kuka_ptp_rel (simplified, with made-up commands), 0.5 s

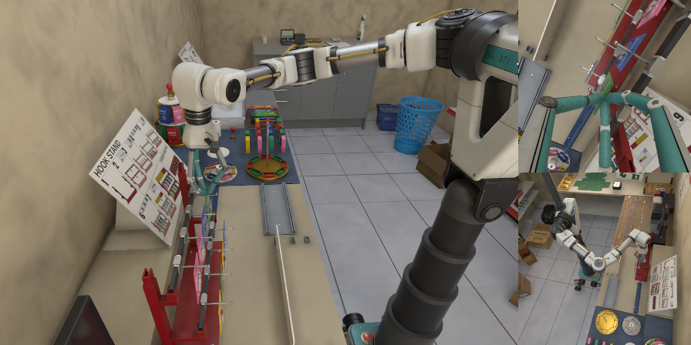R joints 72 30 -74 90 74 -96 58, 637 -128 275, 2 0 -100, 100 -1 2, 0, tips 0 -7 199, 5 3 199, -3 3 200. Torso joints 523. Base. Camera 531 526 760, -5 -83 -55, -100 6 0

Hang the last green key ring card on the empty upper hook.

PTP_REL {A1 0.04, A2 -0.15, A3 0.00, A4 -0.42, A5 -0.03, A6 0.04, A7 -0.26}
GRIP(0.8)
SET_thumb({thumb_x 0.0, thumb_y -3.4, thumb_z 2.5})
SET_index({index_x 3.1, index_y 1.7, index_z 2.0})
SET_middle({middle_x -3.1, middle_y 2.7, middle_z 2.5})
